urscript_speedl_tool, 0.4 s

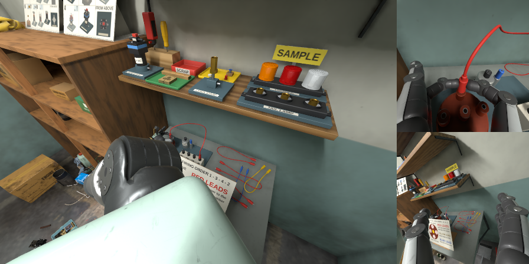R 419 234 -105, 3 7 100, 94 34 -5, 126, tips 0 -75 145, 23 74 147, 0 74 147, -23 74 147. L -186 689 707, 66 29 69, 74 -7 -67, 8, tips 0 13 127, 23 -84 143, 0 -12 130, -23 -89 140. Base. Head 61 43. Camera 810, 0 68 73, 100 0 0

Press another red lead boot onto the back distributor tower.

speedl(in_tool([0.000, 0.001, -0.003, 0.00, 0.00, 0.00]), a=5) # right
rq_move(0) # right
set_thumb([0.000, 0.000, 0.000]) # right
set_index([0.000, 0.000, 0.000]) # right
set_middle([0.000, 0.000, 0.000]) # right
set_ring([0.000, 0.000, 0.000]) # right
speedl(in_tool([-0.028, 0.000, 0.008, 0.00, -0.08, 0.01]), a=5) # left
rq_move(255) # left
set_thumb([0.000, 0.000, 0.000]) # left
set_index([0.000, 0.000, 0.000]) # left
set_middle([0.000, 0.000, 0.000]) # left
set_ring([0.000, 0.000, 0.000]) # left
set_base([0.000, 0.000, 0.000])
set_head([0.00, 0.00])
